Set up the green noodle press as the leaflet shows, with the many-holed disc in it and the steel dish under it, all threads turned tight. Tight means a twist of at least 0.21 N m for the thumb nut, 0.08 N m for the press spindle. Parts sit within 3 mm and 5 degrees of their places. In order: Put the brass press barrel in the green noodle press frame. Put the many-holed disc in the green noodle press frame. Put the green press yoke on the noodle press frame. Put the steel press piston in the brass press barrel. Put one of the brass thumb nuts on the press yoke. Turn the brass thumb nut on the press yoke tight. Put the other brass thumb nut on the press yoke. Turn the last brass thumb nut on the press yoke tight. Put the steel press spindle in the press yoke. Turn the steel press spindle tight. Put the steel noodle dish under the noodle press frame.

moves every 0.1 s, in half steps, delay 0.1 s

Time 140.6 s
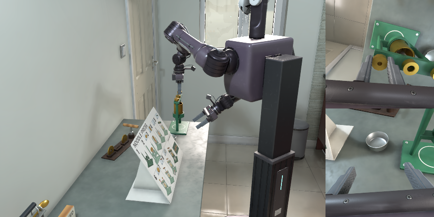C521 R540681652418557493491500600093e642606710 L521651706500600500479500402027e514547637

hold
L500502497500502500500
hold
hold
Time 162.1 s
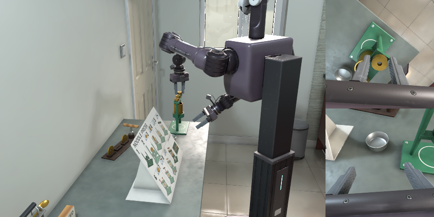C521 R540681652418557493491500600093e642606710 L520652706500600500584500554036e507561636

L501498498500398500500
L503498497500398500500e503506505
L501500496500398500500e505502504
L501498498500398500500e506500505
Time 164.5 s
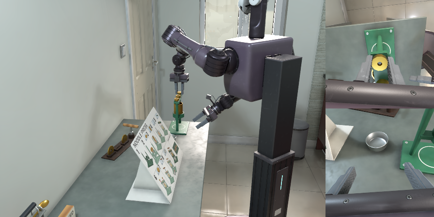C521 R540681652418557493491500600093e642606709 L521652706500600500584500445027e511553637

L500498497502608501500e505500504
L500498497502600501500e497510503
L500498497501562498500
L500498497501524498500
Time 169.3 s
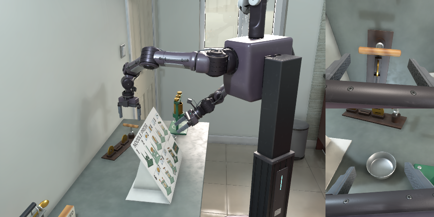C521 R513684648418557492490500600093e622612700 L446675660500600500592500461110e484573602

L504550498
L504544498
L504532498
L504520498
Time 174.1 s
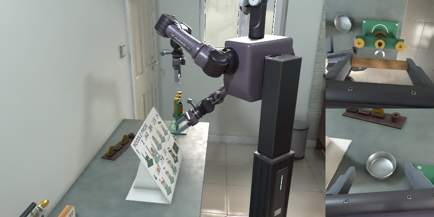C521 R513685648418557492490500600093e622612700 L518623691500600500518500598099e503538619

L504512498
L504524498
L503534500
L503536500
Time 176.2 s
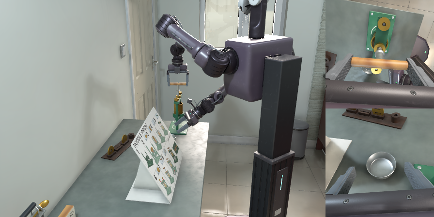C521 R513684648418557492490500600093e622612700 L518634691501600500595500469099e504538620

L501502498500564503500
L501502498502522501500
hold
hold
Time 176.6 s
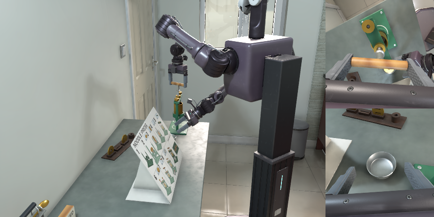C521 R513684648418557492490500600093e622612700 L518635691501600500576500435108e504539620

hold
hold
hold
hold
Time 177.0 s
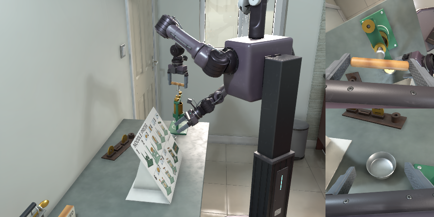C521 R513684648418557492490500600093e622612700 L518635691500600501576500435110e504539620

L491496485499500502500
L481492472
L489494466
L505498465
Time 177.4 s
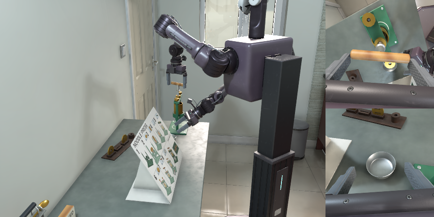C521 R513684648418557492490500600093e622612700 L515634687500600500576500435110e501538616

L522498469
L535498482500498500500
L537500517500490500500
L537500550497482500500
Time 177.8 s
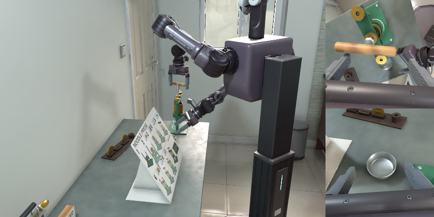C521 R513684648418557492490500600093e622612700 L520634684500600501578501438110e501538616

L559502558498478499500
L583502544500474500500
L589500505502472501500
L579500466502472501500
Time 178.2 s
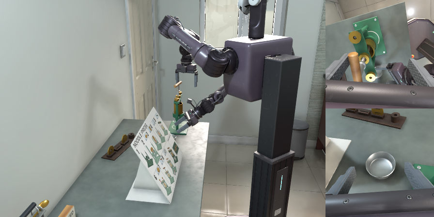C521 R513685648418557492490500600093e622612700 L535635693499600499589500454110e508541627

L545500438501472498500
L505500430501470498500
L464502443500470500500e464502455
L434502470500472500500
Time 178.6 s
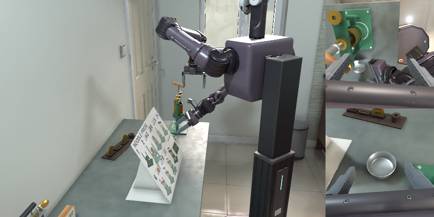C521 R513684648418557492490500600093e622612700 L538635680500600500597501475110e502541619

L426502512500472500500
L433502548500470500500
L460500578499470502500
L494500593499472502500
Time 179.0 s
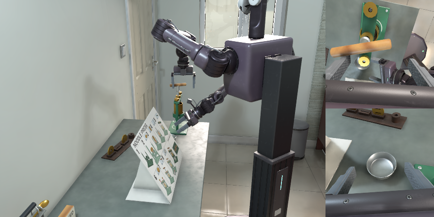C521 R512685648419557492490500600093e622612700 L524635689500600500600500497110e501544621

L535500587500472500500
L565500566502472501500
L578500524502472501500e543502540
L577500485502472501500e524490514
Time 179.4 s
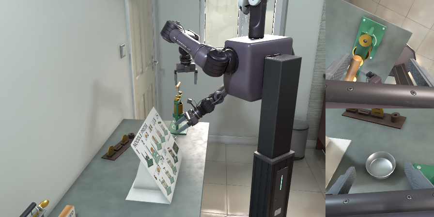C521 R513685648418557492490500600093e622612700 L535636703500600499598500519110e512546634

L549500452502472501500e494490488
L517500434501472498500e467496468
L472502436501470498500
L438502453500470500500
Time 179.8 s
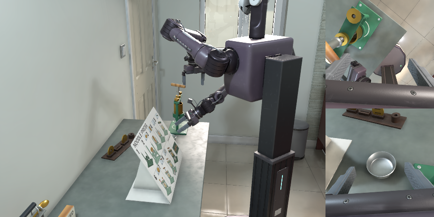C521 R513684648418557492490500600093e622612700 L539636692500600500592500540110e506545628

L419502489498472499500
L416502527498472499500
L434502562499472502500
L466500586500472503500
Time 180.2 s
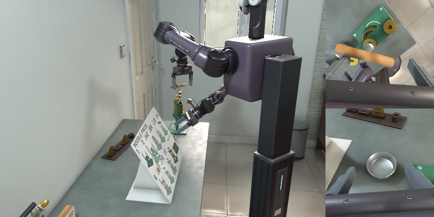C521 R512685648419557492490500600093e622612700 L521637696500600500580500559110e504547627

L508500589502472501500
L542500575502472501500e571512568
L565500540502472501500e559500545
L573498502502470501500e528500520
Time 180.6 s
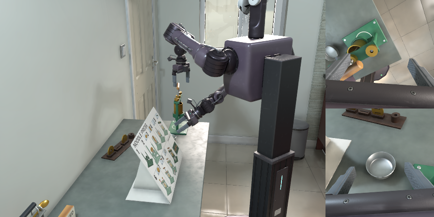C521 R513685648418557492490500600093e622612700 L528638712500600500565501576110e516549639

L555500460502472501500e489496491
L526500433500472500500e467484468
L484500425501470498500e451486453
L448502434500470500500e445500448
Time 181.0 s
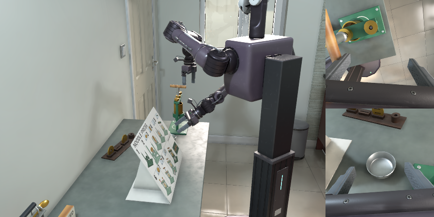C521 R513684648418557492490500600093e622612700 L534638701500600500547500588110e510547632

L416504463500472500500e459508462
L408502500498472499500
L419500540498472499500
L443502567499472502500
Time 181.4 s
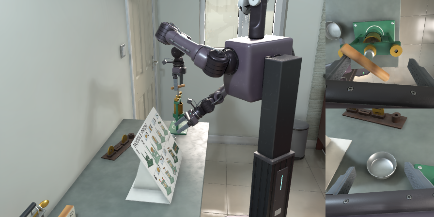C521 R512685648419557492490500600093e622612700 L515638700501600500526500596110e504549628

L484500580500472503500
L521500576502472501500
L553500548502470501500
L568500511502470501500e530504524
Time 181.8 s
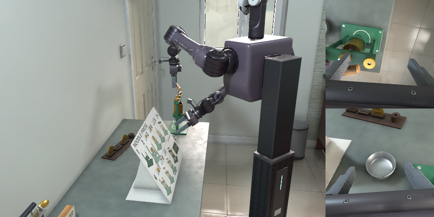C521 R513685648418557492490500600093e622612700 L516639715500600499504501600110e516554641

L561500469502472501500e493484489
L540500435500472500500e462480464
L501500416501472498500e446478446
L463500416500470500500e442484438
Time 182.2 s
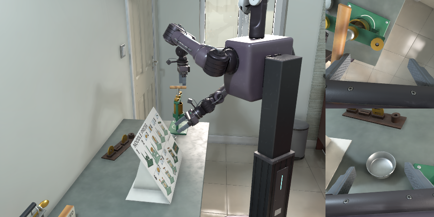C521 R513684648418557492490500600093e622612700 L524639704499600500483500598110e509549633

L429502438500470500500e452498448
L410502471498472499500
L413500512498472499500
L429500546500472500500
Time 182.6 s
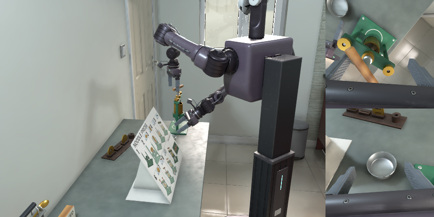C521 R512685648418557492490500600093e622612700 L506640697500600500461500592110e501550626

L466502568499472502500
L502502571499472502500
L543500552502472501500
L568498521502472501500
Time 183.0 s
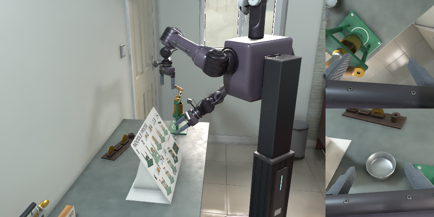C521 R513685648418557492490500600093e622612700 L505641712500600499442501581110e511555638

L570498477502472501500e498486493
L558500444502472501500e471478466
L530500431500476500500e460488457
L508500442498482499500e466498465
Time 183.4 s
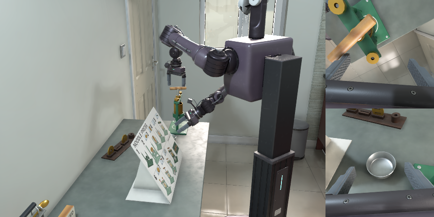C521 R513684648418557492490500600093e622612700 L516641703499600500427499568110e506552631

L512502466498490499500e488492483
L527500486e506486499
L531498484e503490497
L523498472e493492487
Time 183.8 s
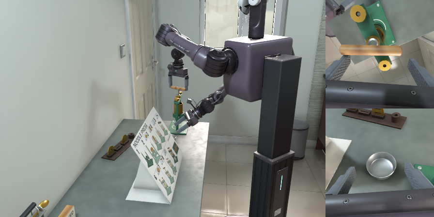C521 R513684648418557492490500600093e622612700 L520641698500600500424500565110e504549628

L499498463
L479498462
L480500476
hold
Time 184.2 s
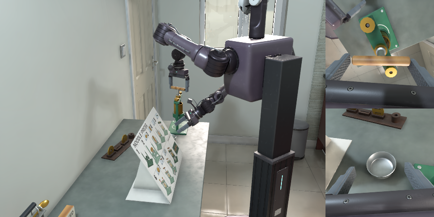C521 R513684648418557492490500600093e622612700 L518641691500600500424500565110e500548622

L503498500
hold
L506498499500498500500
L504496498500492500500
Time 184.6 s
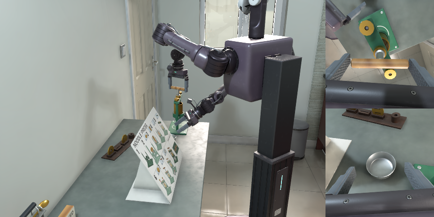C521 R513684648418557492490500600093e622612700 L518641691500600500423500564110e500548622

L501496498502488501500
L503498500502490501500
hold
hold
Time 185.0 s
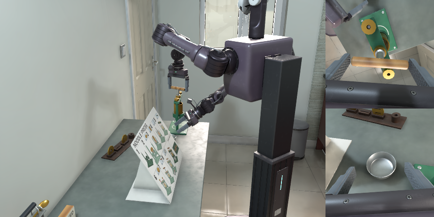C521 R513685648418557492490500600093e622612700 L518641691499600500419499559110e500549622

L503498500500500500460
L501498498500500500460
L503498497500500500460
hold
L503498500500500500460
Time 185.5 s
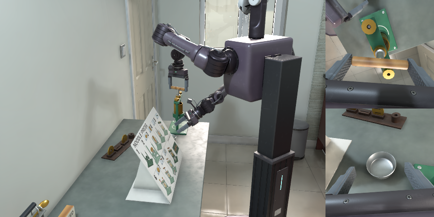C521 R513685648418557492490500600093e622612700 L518641691499600500419500559099e499549622

L504498498500500500490
L504498498500508500490
L504498498500542500490
L504498498500580500500
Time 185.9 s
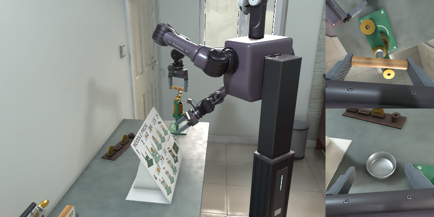C521 R513685648418557492490500600093e622612700 L518641691499600500428499570099e500548622

L504498498500596500500e516478505
L504498498500598500500
L504498498500598500500
L504498498500592500500
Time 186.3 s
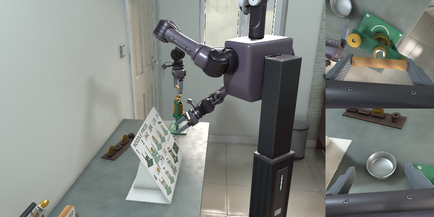C521 R513685648418557492490500600093e622612700 L518641691500600500494500600099e502544622

L504498498500558500500
L503498500500520500500
hold
hold
L503498500500504500511
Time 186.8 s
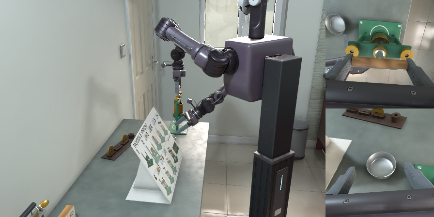C521 R513684648418557492490500600093e622612700 L518641691500600500518500598099e503543622

hold
hold
hold
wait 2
L504496498
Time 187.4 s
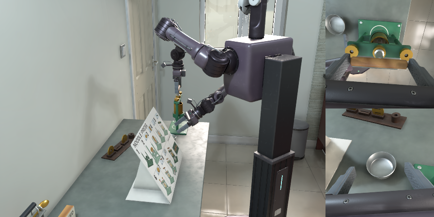C521 R513685648418557492490500600093e622612700 L518641691500600501519499598110e503542622

L503486497
L503472497
L505446497
L513422497
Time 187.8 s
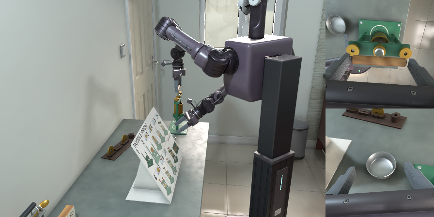C521 R513685648418557492490500600093e622612700 L518637691500600500520500598110e504540620

L534410496
L555408493
L562418491
L559432491e541456497
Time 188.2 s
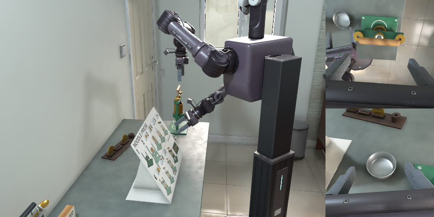C521 R513684648418557492490500600093e622612700 L526617690500600501520499598110e508531618

L545454492e540462499
L528472494
L513488497
hold
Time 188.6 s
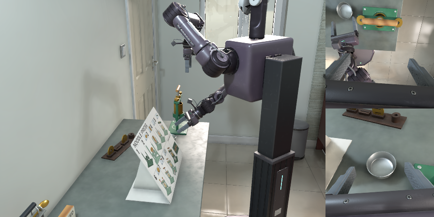C521 R513684648418557492490500600093e622612700 L534608689500600501520499598110e514526616

L501500498
hold
hold
hold
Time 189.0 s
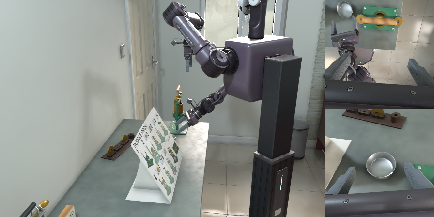C521 R513685648418557492490500600093e622612700 L534608689500600500520500598110e514526616

hold
hold
hold
R496510499
R490524500
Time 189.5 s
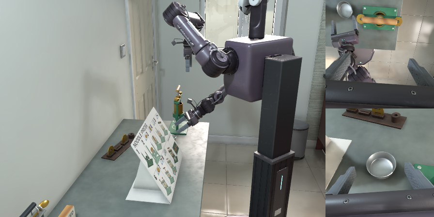C521 R512685648418557492490500600093e622613700 L534608689500600500520500598110e514526616

R481538498 L503498497
R471544497
R465540495
R465530495
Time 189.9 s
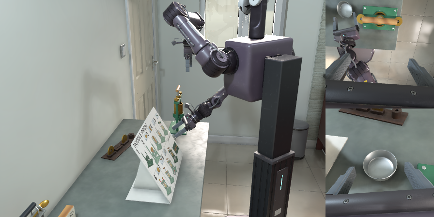C521 R507694648418557492490500600093e617617694 L534608689500600500520500598110e514526616

R473520496
R478512498
R490506500
R498502499
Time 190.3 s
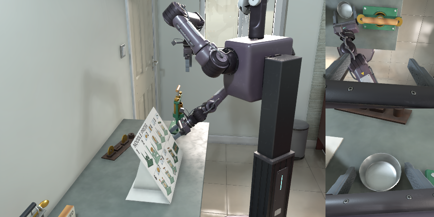C521 R501698647418557492490500600093e613619689 L534608689500600500520500598110e514526616

hold
hold
R503496500500500500460
R503498500500500500460
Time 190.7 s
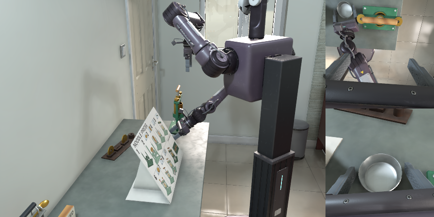C521 R501698647418557492490500600093e613619689 L534608689500600500520500598110e514526616

R503498500500500500460
hold
R503498500500500500460
R503498500500500500460
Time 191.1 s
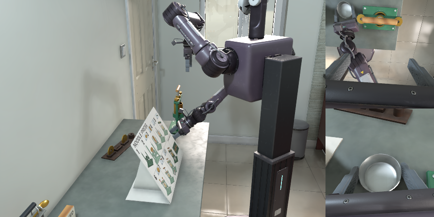C521 R501698647419557492490500600077e613619689 L534608689500600500520500598110e514526616

R503496500500500500490
R503486500500500500490
R503472500500500500490
R506446499
